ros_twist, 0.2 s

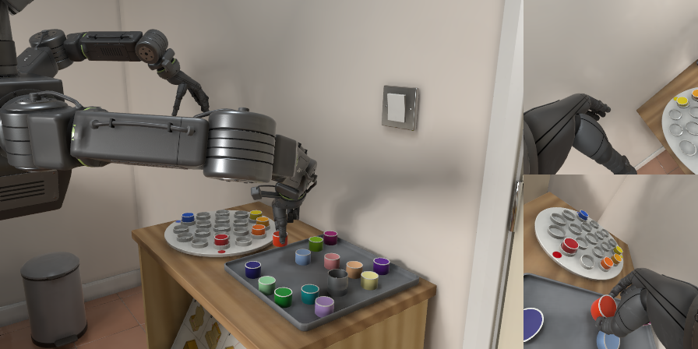R 539 -192 69, 0 -1 -100, 47 88 -1, 17, tips 13 19 104, 13 60 105, 6 36 54, -8 33 49, -18 33 44. L 536 215 303, 0 0 -100, -100 0 0, 81, tips 13 10 103, 18 -89 104, 3 -90 105, -11 -90 102, -24 -88 86. Base. Camera -52 -960 481, 55 79 -27, 82 -58 -1

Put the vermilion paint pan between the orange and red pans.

right_twist: {linear: {x: -0.037, y: 0.221, z: -0.006}, angular: {x: 0.01, y: -0.01, z: 0.48}}
right_gripper: {position: 0.002}
right_thumb: {thumb_x: 0.000, thumb_y: 0.000, thumb_z: 0.000}
right_index: {index_x: 0.000, index_y: 0.000, index_z: 0.000}
right_middle: {middle_x: 0.000, middle_y: 0.005, middle_z: -0.003}
right_ring: {ring_x: 0.000, ring_y: 0.002, ring_z: -0.007}
right_little: {little_x: -0.002, little_y: 0.005, little_z: -0.003}
left_twist: {linear: {x: 0.000, y: 0.000, z: 0.000}, angular: {x: 0.00, y: 0.00, z: 0.00}}
left_gripper: {position: 0.081}
left_thumb: {thumb_x: 0.000, thumb_y: 0.000, thumb_z: 0.000}
left_index: {index_x: 0.000, index_y: 0.000, index_z: 0.000}
left_middle: {middle_x: 0.000, middle_y: 0.000, middle_z: 0.000}
left_ring: {ring_x: 0.000, ring_y: 0.000, ring_z: 0.000}
left_little: {little_x: 0.000, little_y: 0.000, little_z: 0.000}
cmd_vel: {linear: {x: 0.000, y: 0.000}, angular: {z: 0.00}}
